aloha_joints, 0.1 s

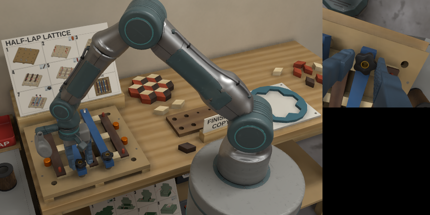R joints -56 42 104 1 34 54, 337 450 96, -1 0 -100, -1 100 0, 40. Torso joints 298. Base. Camera -655 604 1077, 72 -34 -60, -41 -91 2
[-0.969, 0.740, 1.818, 0.010, 0.585, 0.946, 0.44, 0.298, 0.000, 0.000, 0.000]

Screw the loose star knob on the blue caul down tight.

[-0.956, 0.744, 1.812, -0.001, 0.583, 1.414, 0.35, 0.298, 0.000, 0.000, 0.000]
